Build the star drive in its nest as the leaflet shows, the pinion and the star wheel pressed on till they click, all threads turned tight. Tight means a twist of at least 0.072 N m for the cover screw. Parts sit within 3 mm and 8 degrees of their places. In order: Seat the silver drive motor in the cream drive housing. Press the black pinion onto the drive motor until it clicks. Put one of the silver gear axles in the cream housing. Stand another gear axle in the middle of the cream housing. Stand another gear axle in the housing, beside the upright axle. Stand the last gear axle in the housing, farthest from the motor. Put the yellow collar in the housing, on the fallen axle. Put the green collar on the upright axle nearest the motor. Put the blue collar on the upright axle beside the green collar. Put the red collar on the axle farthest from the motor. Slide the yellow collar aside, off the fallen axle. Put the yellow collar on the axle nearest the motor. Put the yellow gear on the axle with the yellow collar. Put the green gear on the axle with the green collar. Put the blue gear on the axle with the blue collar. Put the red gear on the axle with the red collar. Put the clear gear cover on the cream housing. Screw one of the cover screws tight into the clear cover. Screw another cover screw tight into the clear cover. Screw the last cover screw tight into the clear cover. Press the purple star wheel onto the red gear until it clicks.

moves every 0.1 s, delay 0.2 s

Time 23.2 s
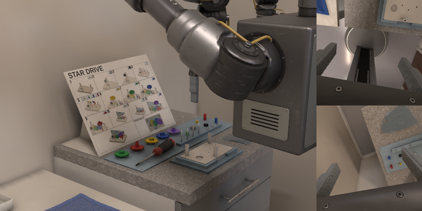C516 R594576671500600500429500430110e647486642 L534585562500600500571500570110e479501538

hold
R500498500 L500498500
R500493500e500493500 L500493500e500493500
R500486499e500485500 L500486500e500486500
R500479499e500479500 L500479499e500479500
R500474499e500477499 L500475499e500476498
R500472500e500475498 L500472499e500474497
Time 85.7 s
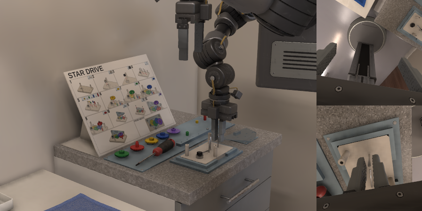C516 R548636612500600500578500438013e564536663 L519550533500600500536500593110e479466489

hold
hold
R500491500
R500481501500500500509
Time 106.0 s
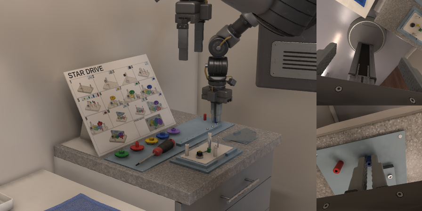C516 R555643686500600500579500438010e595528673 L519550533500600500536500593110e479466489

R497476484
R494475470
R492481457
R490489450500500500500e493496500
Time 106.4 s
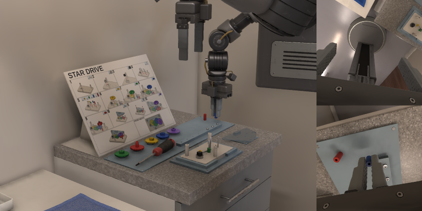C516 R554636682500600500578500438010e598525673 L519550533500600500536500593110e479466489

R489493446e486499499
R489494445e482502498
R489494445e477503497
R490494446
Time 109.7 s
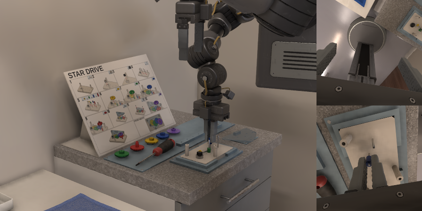C516 R541636608500600500578500438010e559538659 L519550533500600500536500593110e479466488

R500502500
hold
hold
hold
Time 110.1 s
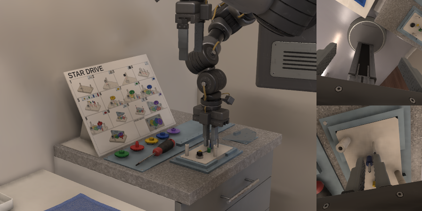C516 R541639608500600500579500438018e559540659 L519550533500600500536500593110e479466488

R500492499500500500505
R500481500
R500468506e500474508
R501461514e508468513
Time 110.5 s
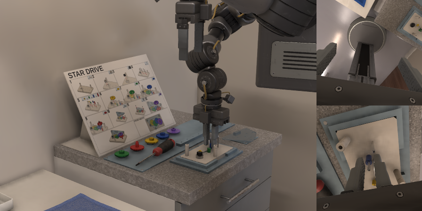C516 R541637608500600500579500438020e559539659 L519550533500600500536500593110e479466488

R501467530e524468520
R502481544e539477523
R502496554e545485521
R503505557e544491517
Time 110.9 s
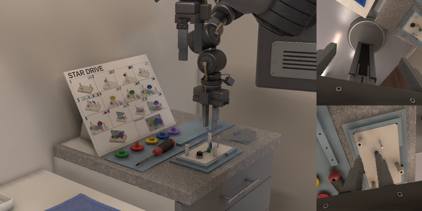C516 R541624616500600500579500438023e563528664 L519550532500600500536500593110e478466489

R502509557
R502510556
R502510556
R502510555
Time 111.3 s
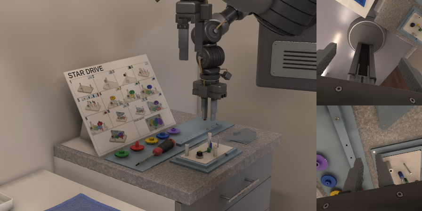C516 R542626640500600500579500438023e581524671 L519550533500600500536500593110e479466489

R502509556
R501510556e510497502
R502510557
R501509556
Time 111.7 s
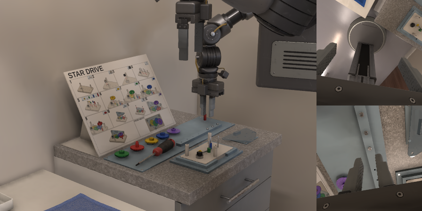C516 R544630662500600500579499438023e590524673 L519550533500600500536500593110e479466489

R502509553
R501509549
R501507538
R501504526
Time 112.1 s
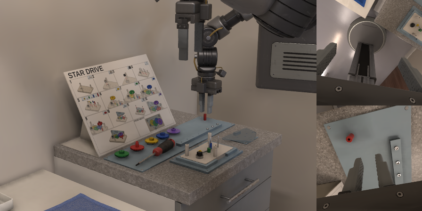C516 R544634685500600499579500438023e590524673 L519550533500600500536500593110e479466488

R500502513
hold
hold
hold
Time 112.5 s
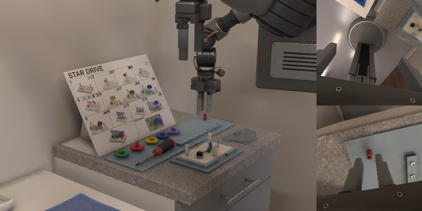C516 R545636695500600500579500438023e587527672 L519550533500600500536500593110e479466488

R500506499
R500512500
R500516500
R500515500
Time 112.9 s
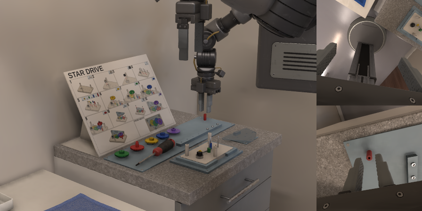C516 R545637694500600500579500438023e587527672 L519550532500600500536500593110e479466488

R501509499
hold
hold
R500500500500500500477
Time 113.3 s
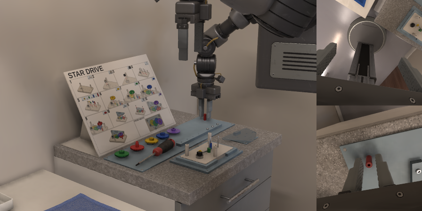C516 R545642694500600500579500438023e585531671 L519550533500600500536500593110e479466488

hold
hold
hold
hold
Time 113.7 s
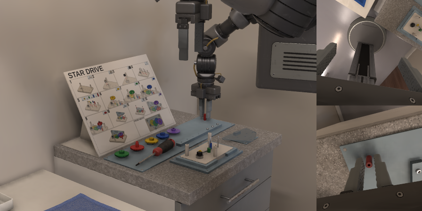C516 R545642694500600500578500438012e585531671 L519550533500600500536500593110e479466488

hold
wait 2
R500491498
R500482495e506486504
R501475483e515480505
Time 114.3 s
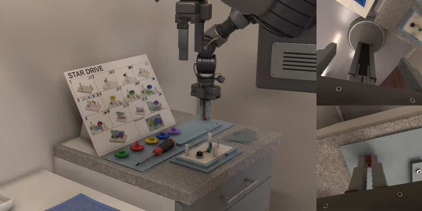C516 R545642694500600500579500438010e585531671 L519550533500600500536500593110e479466488

R502476467e519481505
R501482453e518486504
R501489446
R501493442
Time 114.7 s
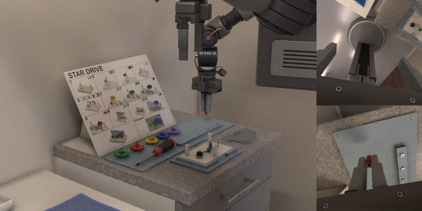C516 R545633685500600500578500438010e590524673 L519550533500600500536500593110e478466489

R501494443
R502494442
R502494443e487501498
R502494443
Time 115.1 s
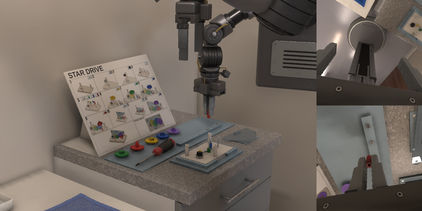C516 R545630662500600501578500438010e593523673 L519550533500600500536500593110e478466489

R501494442
R502494442
R502494443
R501495445e459507487
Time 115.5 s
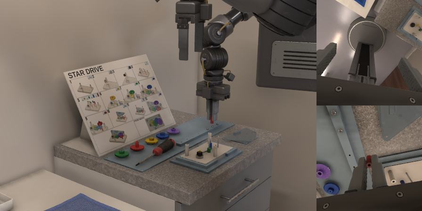C516 R546627638500600500578500438010e586524672 L519550533500600500536500593110e479466489

R501495449
R501496460
R501497472
R501498486
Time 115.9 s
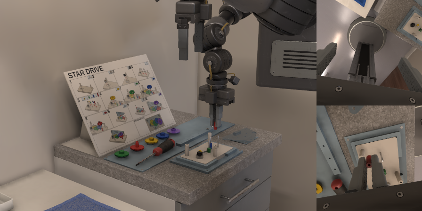C516 R546625617500600500579500438010e570528667 L519550533500600500536500593110e478466489

hold
hold
hold
hold
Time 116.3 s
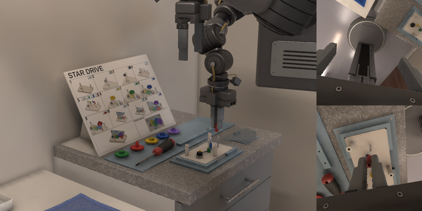C516 R547624611500600500579500438010e563529664 L519550532500600500536500593110e478466489

hold
R502503499
R505507500
R505509500
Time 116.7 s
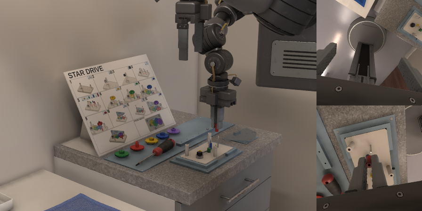C516 R546625612500600500579500438010e564529664 L519550532500600500536500593110e478466489

R502508500
R500507500
R500506500
R500504500
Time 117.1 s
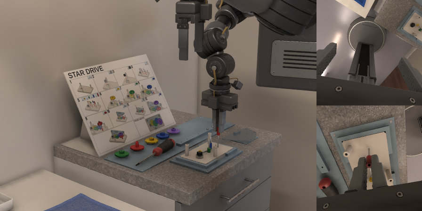C516 R548628612500600500579500438010e565532664 L519550533500600500536500593110e478466489

hold
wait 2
R500504500
R500510500
R500516499
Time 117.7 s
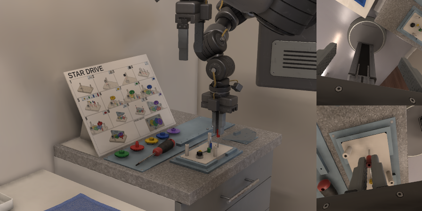C516 R548629612500600500579500438010e565533664 L519550533500600500536500593110e478466489

R500519499
R500517500
R500513500500500501510
R500507500500500501508
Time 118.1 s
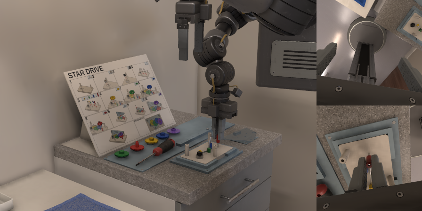C516 R548635612500600500579500438010e566537663 L519550533500600500536500593110e478466489

R501502500500500500500
hold
hold
hold
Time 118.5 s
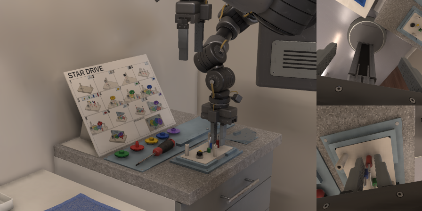C516 R548639612500600500579500438018e567539663 L519550533500600500536500593110e478466489

R500492499e496493501
R499483499501501500500e491487500
R495474495503503497500
R490471490507506493500
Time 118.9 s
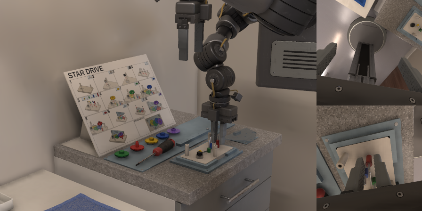C516 R548637612500600500579500438018e566538663 L519550533500600500536500593110e478466489

R478479480509508491500e429478458
R468491471510508490500e423483444
R466504470510508490500e432489438
R472512473509508491500e449499442
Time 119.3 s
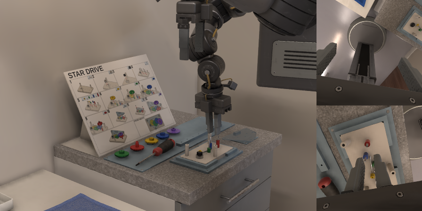C516 R542627606509599509573499432018e549531655 L520550533500600500536500593110e479466489

R484516485508506493500
R496517495506504495500
R502512501
R502505501501501500500
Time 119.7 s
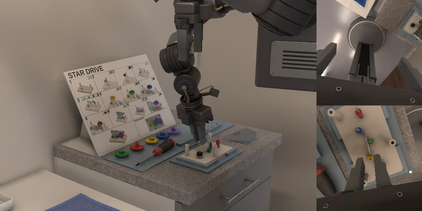C516 R532632597522596519566500425018e527530633 L519550532500600500536500593110e478466489

hold
hold
R500503500500498500500
R501506501500496500500
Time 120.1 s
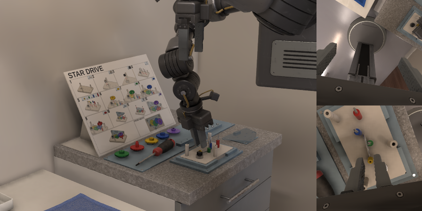C516 R533634598523595520565500424018e526532630 L519550533500600500536500593110e478466489

R502509501
R501511501
R500511500
R499509500
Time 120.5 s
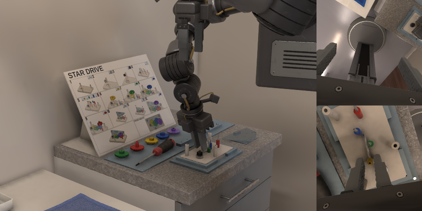C516 R533637598523595521567500426018e526534630 L519550532500600500536500593110e478466489

R500506499
hold
R500500500
R500499500500499500482
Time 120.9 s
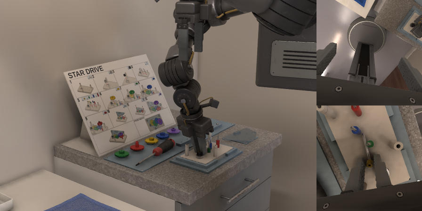C516 R533641598523595521567500426018e527537629 L519550532500600500536500593110e478466489

hold
R500500500
hold
hold
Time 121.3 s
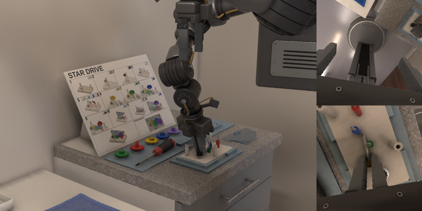C516 R533640598523595521568500427010e526537629 L519550533500600500536500593110e478466489

hold
R499495501499500501500
R497491504497499503500
R493493511491498508500
R492500518486496513500
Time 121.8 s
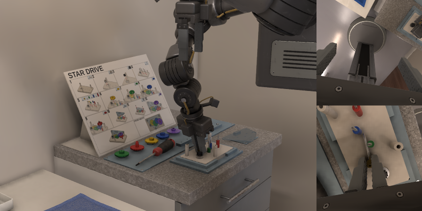C516 R532639598522595521568500427010e527536630 L519550532500600500536500593110e478466489

R496503521485496514500
R503504519487496513500e547497546
R504505512492498508500
R502506505497499503510
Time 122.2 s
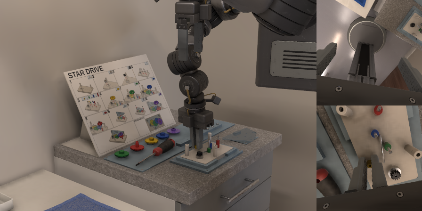C516 R530639605505600504572499430010e540533646 L519550533500600500536500593110e478466489

R499505500500500501508
hold
hold
hold
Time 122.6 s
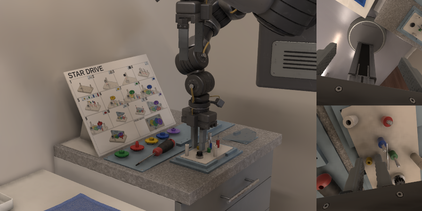C516 R531641607500600500573500431020e548534653 L519550532500600500536500593110e479466489

hold
R501500500
hold
hold
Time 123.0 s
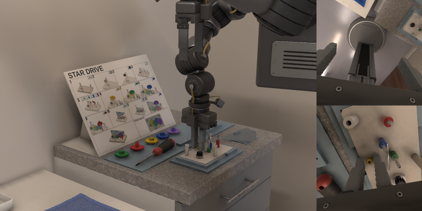C516 R531641607499600500573500431018e548534653 L519550533500600500536500593110e479466489

hold
hold
hold
hold
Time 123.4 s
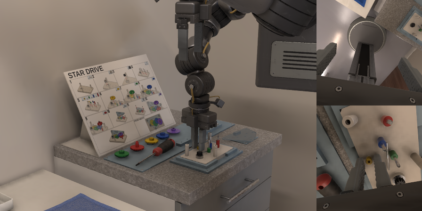C516 R531641607500600500573500431018e548534653 L519550532500600500536500593110e479466489

R500497499501500499500
R500495499502500497500
R500491499507501493500
R500489499512501488495
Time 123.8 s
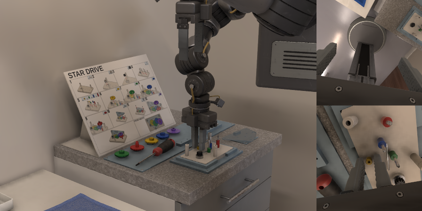C516 R531641607501600501573500431018e548534653 L519550533500600500536500593110e479466489

R498487495515501485500
R498488490516502484500
R501492487517502484500e457501441
R506498486517502484500e460503434
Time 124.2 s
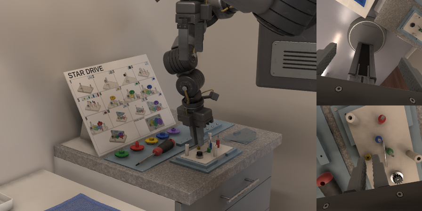C516 R531636606517597516571499430013e535531642 L519550533500600500536500593110e479466489

R508501489517501484500e468506435
R508501491516501485500e475506437
R507501494514502487500e482508443
R504501496512501489500e488507451
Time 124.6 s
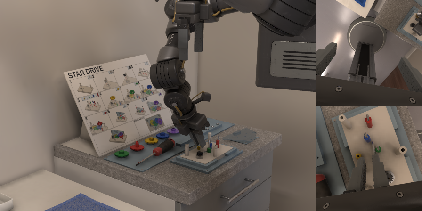C516 R533636601539585537570499428013e519532618 L519550532500600500536500593110e479466489

R502501498507501493500e495505472
R501500499
hold
hold
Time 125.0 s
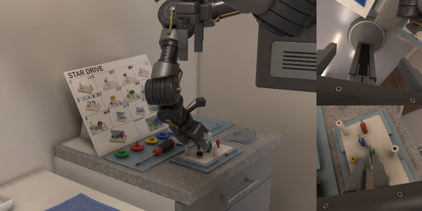C516 R535636599550573547568500427013e513535599 L519550532500600500536500593110e479466489

hold
hold
R500504500500499500500
R500508500500498500500
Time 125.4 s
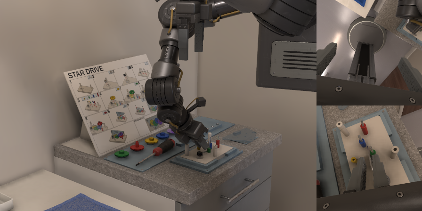C516 R535636600550573547568500427013e513535599 L519550533500600500536500593110e479466489

R501510500
R500509500
R500506500
hold
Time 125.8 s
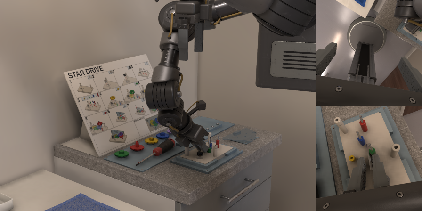C516 R535639600549573548569500428013e514537597 L519550532500600500536500593110e479466489

hold
R500500500500500500487
hold
hold
hold
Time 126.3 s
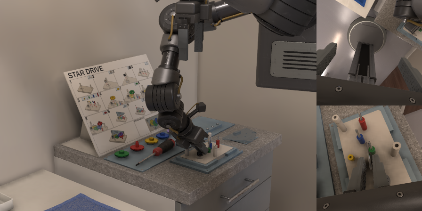C516 R535640600549573548569500428013e514539597 L519550532500600500536500593110e479466489

hold
hold
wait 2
R500497500
R500495499
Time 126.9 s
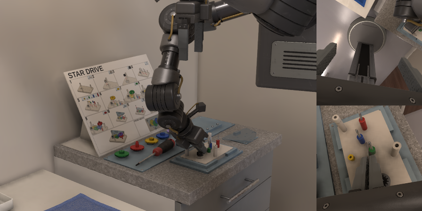C516 R535640600549573548569500428003e514539597 L519550532500600500536500593110e479466489

R499491499
R500489499
R499487499
R499486499499499501500
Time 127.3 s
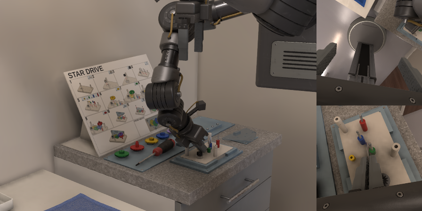C516 R535638599549573548569500428003e514537597 L519550533500600500536500593110e479466489

R499486500496494504500
R499487500492489507500
R499489500488484509500e500473520
R499491501486481510500e503474526
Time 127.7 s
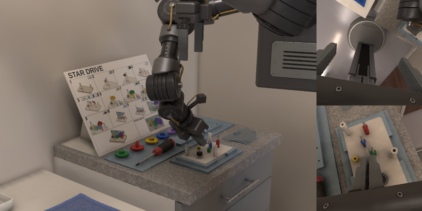C516 R534632599546575547572500430003e513532600 L519550532500600500536500593110e479466489

R499493501482478510500e507476532
R499494500479476510500e517487548
R498496500477474509500e531500568
R499499500475473507500e549514584
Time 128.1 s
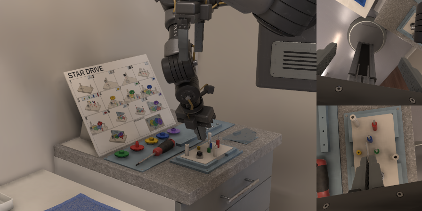C516 R534629599523589540588500452003e514521611 L519550532500600500536500593110e479466488

R499500502473473505500e564515586
R499500503472473503500
R498501502472474500500
R498502499472474498500
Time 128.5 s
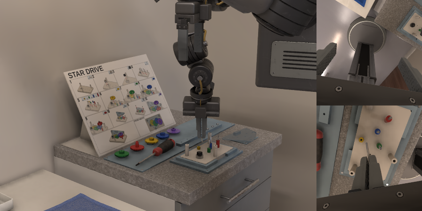C516 R533628599503599511599499488003e532524641 L519550532500600500536500593110e478466489

R497501498472476495500
R497501498473479493500
R499502499475482491500
R500503499477485491500
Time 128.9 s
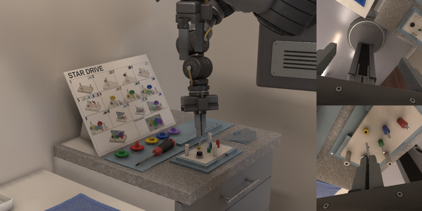C516 R532628599507596475597499524003e554525659 L519550533500600500536500593110e478466489

R500502499480491491500
R500502498482497491500
R500502499485500493500
R501502499488500494500
